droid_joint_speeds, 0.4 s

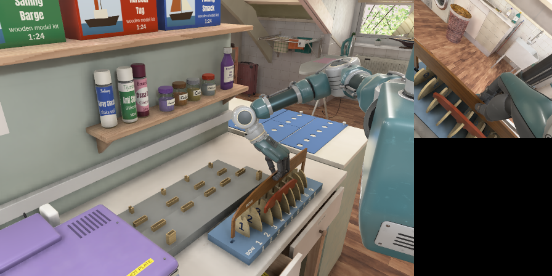R joints 84 71 -107 103 100 -105 -145, 332 -370 158, -5 -10 -99, -100 1 5, 0, tips 17 38 125, 20 55 127, 4 52 124, -12 48 122, -29 59 109. Torso joints 866. Base. Camera 146 503 686, 41 -81 -42, -89 -45 0

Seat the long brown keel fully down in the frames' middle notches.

[0.04, -0.03, -0.11, -0.03, 0.00, 0.08, -0.02, 1.00, 0.000, 0.000, 0.000, 0.000, 0.000, 0.000, 0.000, 0.000, 0.000, 0.000, 0.000, 0.000, 0.000, 0.000, 0.000, -0.003, 0.000, 0.000, 0.000]
